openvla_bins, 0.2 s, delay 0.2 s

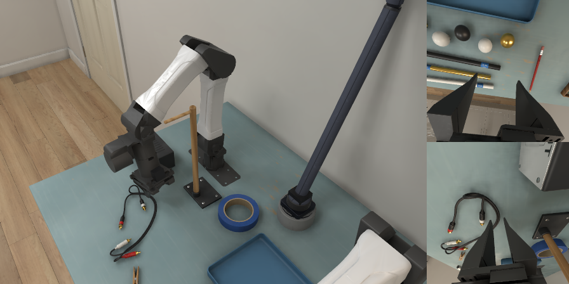R -178 141 1051, 17 85 50, 73 -45 51, 23. L 76 431 599, -6 76 65, 56 56 -61, 75. Camera 831, 0 -75 -66

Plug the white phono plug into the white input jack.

129 131 131 129 128 128 77 128 128 128 128 128 128 255
